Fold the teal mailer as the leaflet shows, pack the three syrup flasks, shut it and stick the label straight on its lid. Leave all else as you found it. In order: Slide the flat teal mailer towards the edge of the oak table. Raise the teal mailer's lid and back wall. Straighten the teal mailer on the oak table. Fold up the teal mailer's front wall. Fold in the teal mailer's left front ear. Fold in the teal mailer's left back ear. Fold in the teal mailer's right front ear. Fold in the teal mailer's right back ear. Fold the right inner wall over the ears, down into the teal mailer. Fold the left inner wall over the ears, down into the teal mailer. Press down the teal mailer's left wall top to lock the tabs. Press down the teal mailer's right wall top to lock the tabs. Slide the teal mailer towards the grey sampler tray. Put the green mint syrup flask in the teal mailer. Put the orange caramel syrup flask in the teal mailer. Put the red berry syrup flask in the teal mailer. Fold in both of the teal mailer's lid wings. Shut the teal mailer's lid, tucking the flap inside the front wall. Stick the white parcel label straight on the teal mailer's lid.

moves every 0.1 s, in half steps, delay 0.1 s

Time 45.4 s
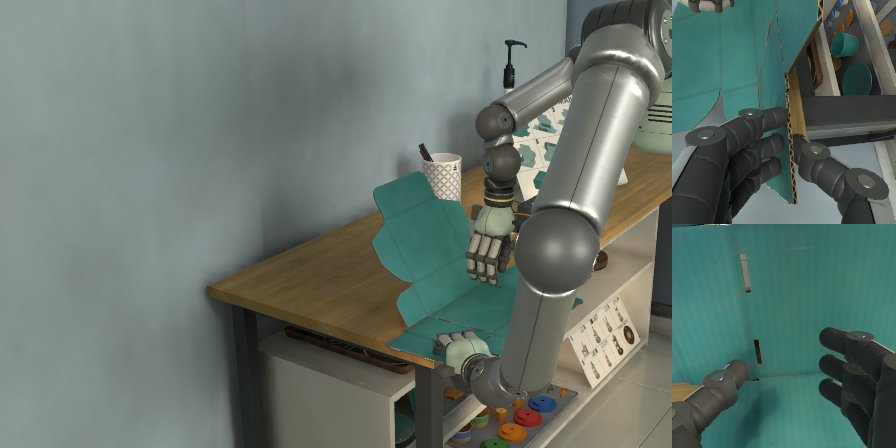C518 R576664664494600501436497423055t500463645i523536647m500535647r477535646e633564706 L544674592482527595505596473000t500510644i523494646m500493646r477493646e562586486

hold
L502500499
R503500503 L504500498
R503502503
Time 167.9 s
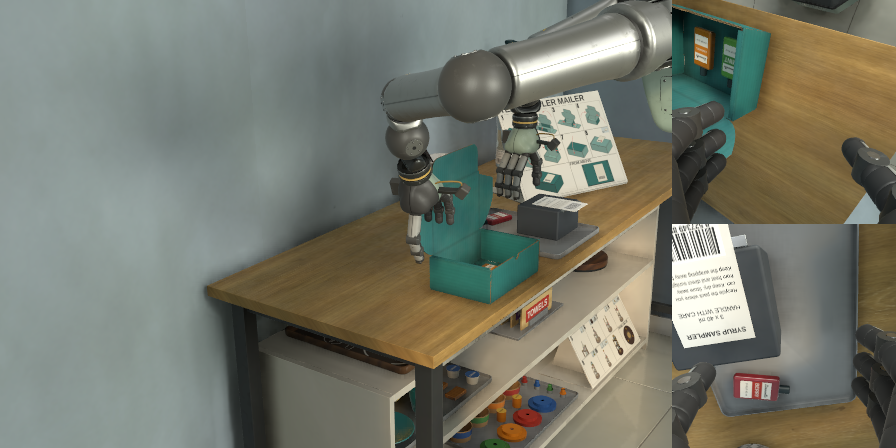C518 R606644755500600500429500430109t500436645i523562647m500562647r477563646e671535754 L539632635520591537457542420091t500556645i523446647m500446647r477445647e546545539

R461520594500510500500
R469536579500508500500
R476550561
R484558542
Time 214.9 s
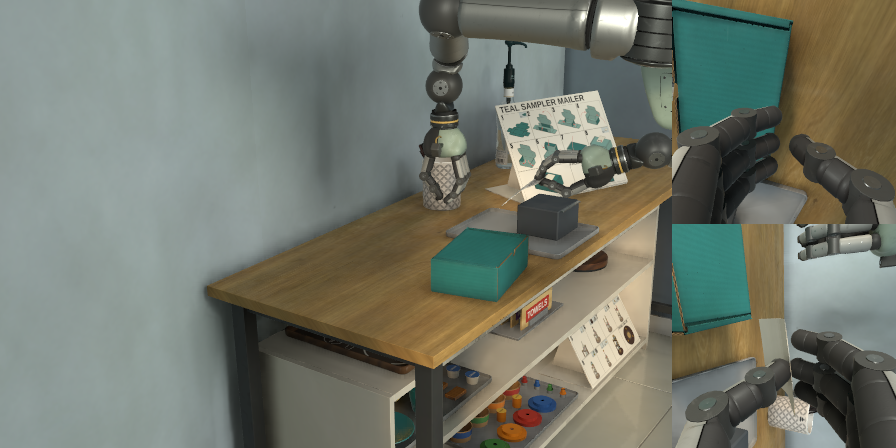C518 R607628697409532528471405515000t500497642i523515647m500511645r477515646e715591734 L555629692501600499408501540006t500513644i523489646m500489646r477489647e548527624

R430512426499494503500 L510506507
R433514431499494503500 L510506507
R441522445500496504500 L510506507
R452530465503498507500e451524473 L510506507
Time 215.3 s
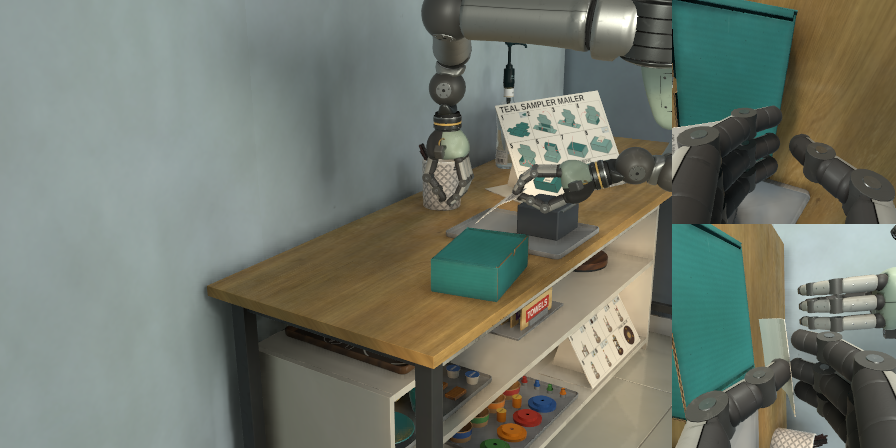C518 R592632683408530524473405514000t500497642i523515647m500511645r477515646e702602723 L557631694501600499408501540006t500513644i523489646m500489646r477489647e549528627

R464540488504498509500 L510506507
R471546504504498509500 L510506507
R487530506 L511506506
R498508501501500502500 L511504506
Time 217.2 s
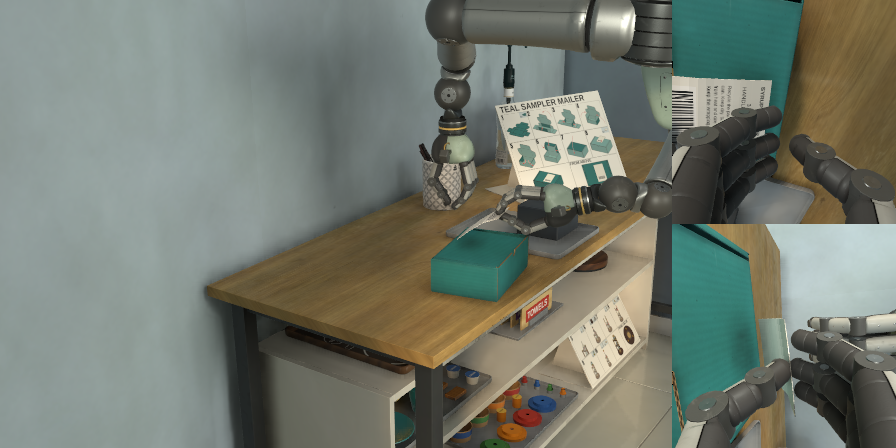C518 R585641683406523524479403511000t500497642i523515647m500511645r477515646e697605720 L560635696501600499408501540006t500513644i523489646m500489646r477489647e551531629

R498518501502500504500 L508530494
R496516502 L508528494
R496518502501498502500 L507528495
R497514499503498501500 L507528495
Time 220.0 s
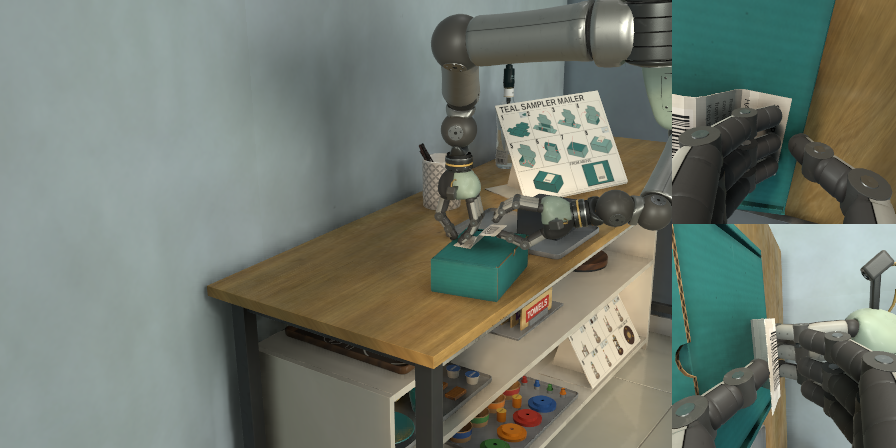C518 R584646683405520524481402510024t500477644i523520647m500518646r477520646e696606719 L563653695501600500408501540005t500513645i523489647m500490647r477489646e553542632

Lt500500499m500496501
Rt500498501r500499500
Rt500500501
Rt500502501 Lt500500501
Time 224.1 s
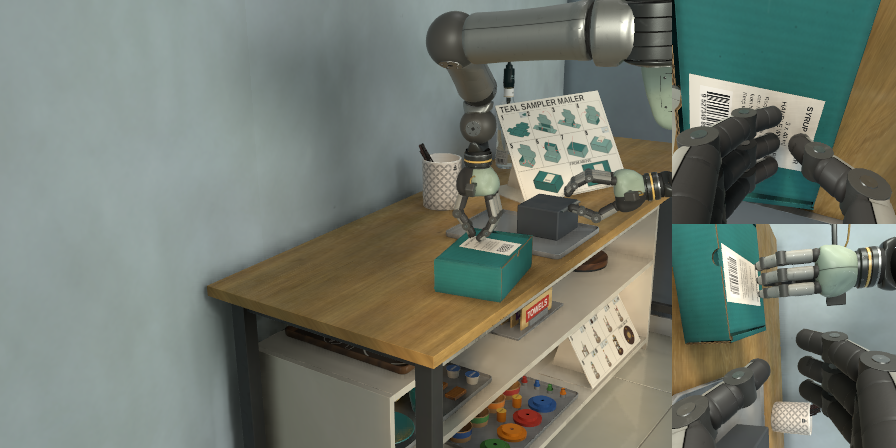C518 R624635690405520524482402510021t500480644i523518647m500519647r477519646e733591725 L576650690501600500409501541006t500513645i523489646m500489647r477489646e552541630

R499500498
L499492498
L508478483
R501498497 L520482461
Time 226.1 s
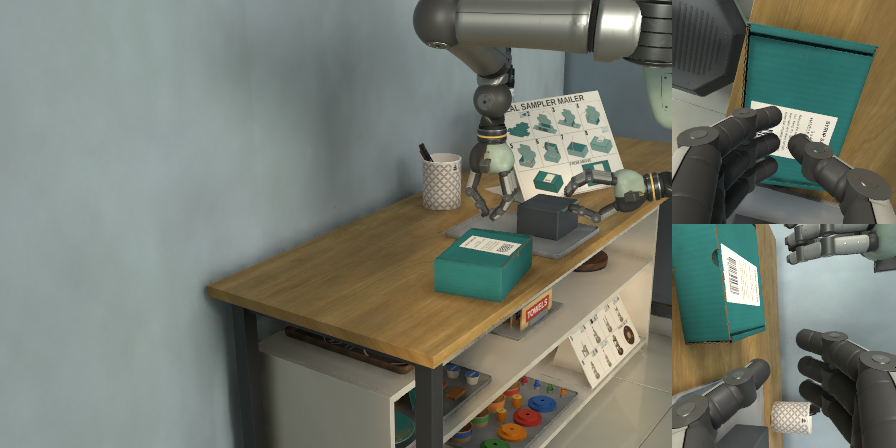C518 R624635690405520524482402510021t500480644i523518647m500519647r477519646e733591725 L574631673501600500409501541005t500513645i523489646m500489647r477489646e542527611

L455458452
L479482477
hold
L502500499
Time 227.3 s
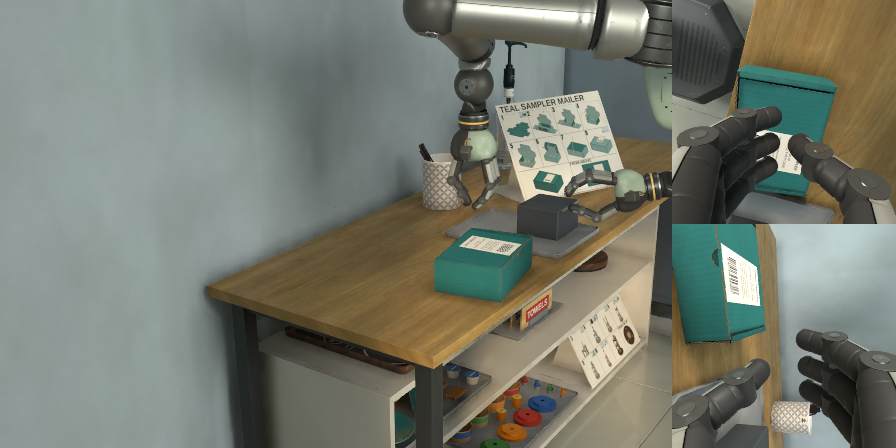C518 R624635690405520524482402510021t500480644i523518647m500519647r477519646e733591725 L566624665501600500409501541005t500513645i523489646m500489647r477489646e539523603

R510484509t500492500i500508500m500507500r500508500 L488484444t500507500i500493501m500493500r500493501e490482448
R513480510t500489500i500511500m500510500r500511500 L488480433t500510500i500490500m500490500r500490500e490480437
R515478509t500488500i500512500m500512500r500512500 L488480433t500512500i500488500m500488500r500489500
R514480511t500488500i500512500m500512500r500512500 L487482436t500513500i500488500m500488500r500488500
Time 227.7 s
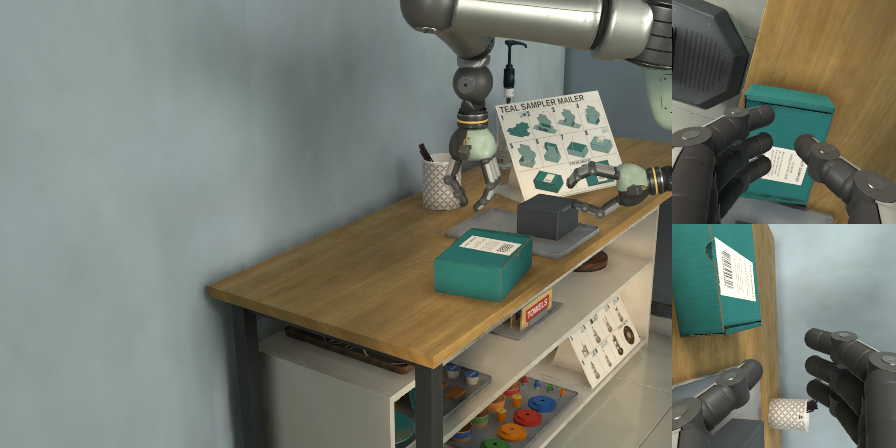C518 R627631692405520524482402510039t500471645i523528647m500528647r477528647e736587727 L563620653500600500409501541022t500521645i523480647m500480647r477480647e537520590

R515482513t500490500i500509500m500510500r500509500 L485484437t500513500i500488500m500488500r500488500
R513480514i500506500 L485484437t500510500i500490500m500490500r500490500e500490435
R515480513 L487482440e504474439
R514482511 L495488463m500497500e504478465
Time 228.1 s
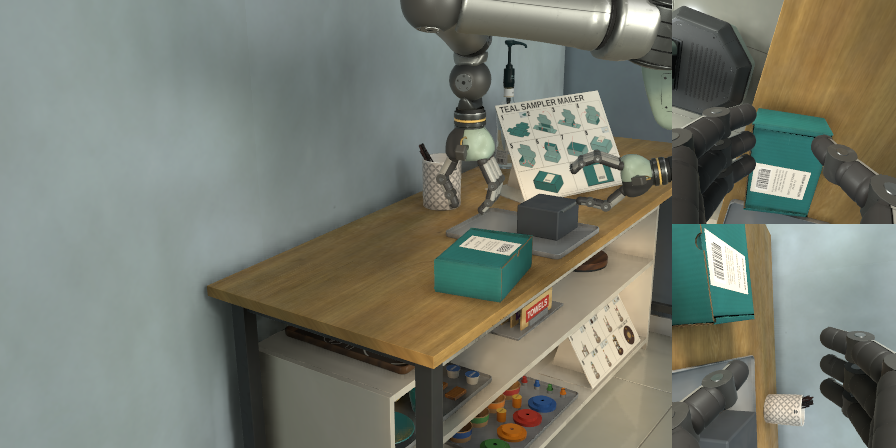C518 R629627696405520524481402510058t500462645i523537647m500537647r477537647e738581730 L559617639500600500409500541047t500533645i523468647m500468647r477468647e537517575

R513482510 L501496487e502490490
R508488508 Le501494502
hold
hold
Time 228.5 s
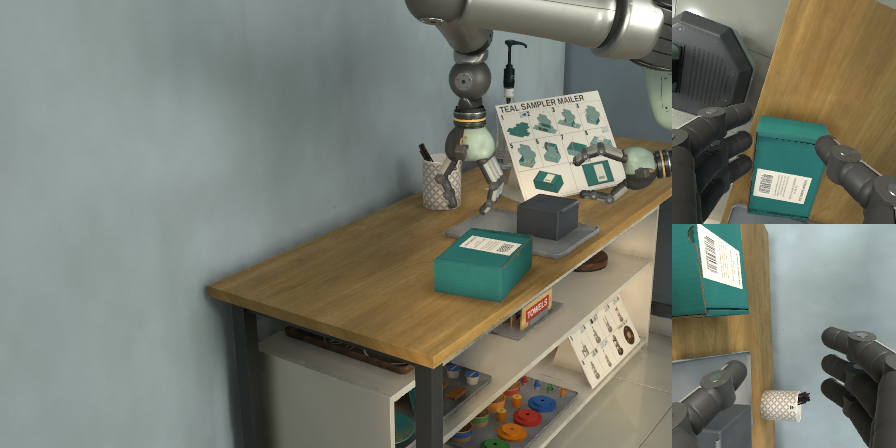C518 R631625697405520524482402510059t500461645i523537647m500537647r477537647e740579731 L559617638501600500409501541049t500534645i523467647m500467647r477467647e537515574

hold
hold
hold
hold
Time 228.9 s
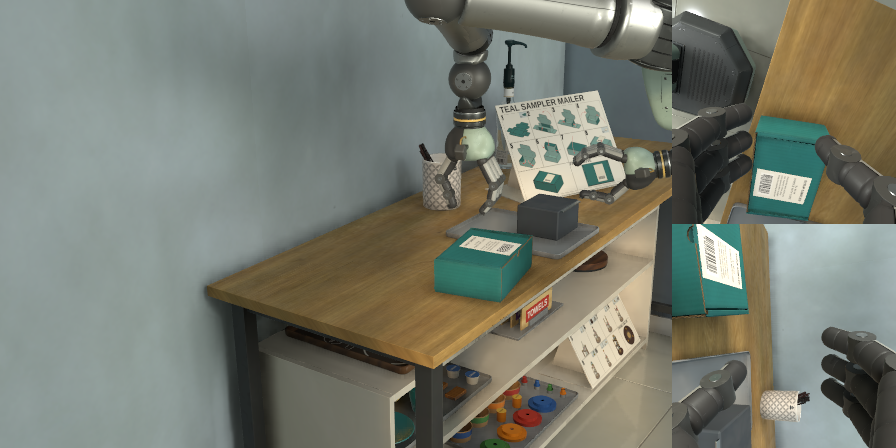C518 R631625697405520524482402510059t500461645i523537647m500537647r477537647e740579731 L559617638500600500409501541049t500534645i523467647m500467647r477467647e537515574

hold
hold
hold
hold
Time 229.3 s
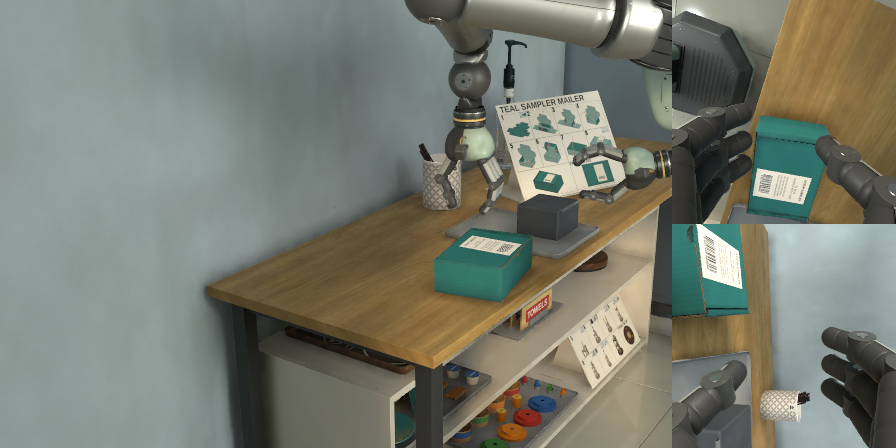C518 R631625697405520524482402510059t500461645i523537647m500537647r477537647e740579731 L559617638501600500409501541049t500534645i523467647m500467647r477467647e537515574

hold
hold
hold
hold
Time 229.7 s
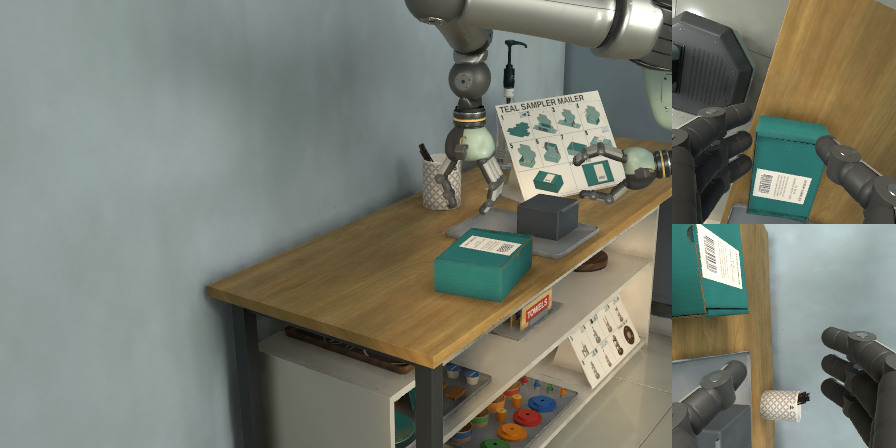C518 R631625697405520524482402510059t500461645i523537647m500537647r477537647e740579731 L559617638501600500409501541049t500534645i523467647m500467647r477467647e537515574

done
